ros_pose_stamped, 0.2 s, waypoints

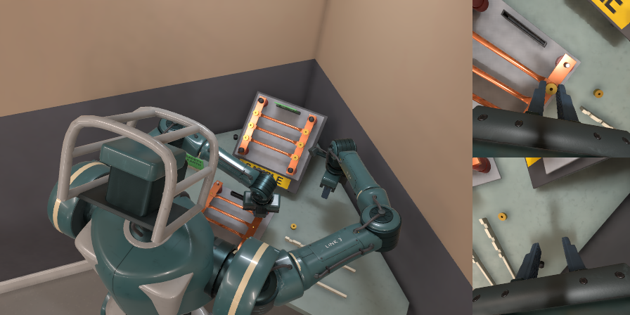R 550 -263 122, 0 1 -100, 100 0 0, 38. L 395 -96 69, 16 6 -98, 38 -92 1, 19. Base. Camera -228 -315 1178, 56 28 -78, 47 -88 2
right_pose: {position: {x: 0.5499, y: -0.2635, z: 0.1216}, orientation: {x: -0.709, y: -0.705, z: -0.004, w: 0.002}}
right_gripper: {position: 0.0375}
left_pose: {position: {x: 0.3948, y: -0.0960, z: 0.0695}, orientation: {x: -0.977, y: -0.195, z: -0.087, w: 0.013}}
left_gripper: {position: 0.0190}
base: {forward: 0.0000, left: 0.0000, turn_left: 0.000}

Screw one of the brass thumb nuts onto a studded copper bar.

right_pose: {position: {x: 0.5497, y: -0.2628, z: 0.1221}, orientation: {x: -0.709, y: -0.705, z: -0.003, w: 0.004}}
left_pose: {position: {x: 0.3944, y: -0.0952, z: 0.0691}, orientation: {x: -0.973, y: 0.214, z: -0.087, w: -0.021}}
left_gripper: {position: 0.0000}
base: {forward: 0.0004, left: -0.0001, turn_left: 0.000}
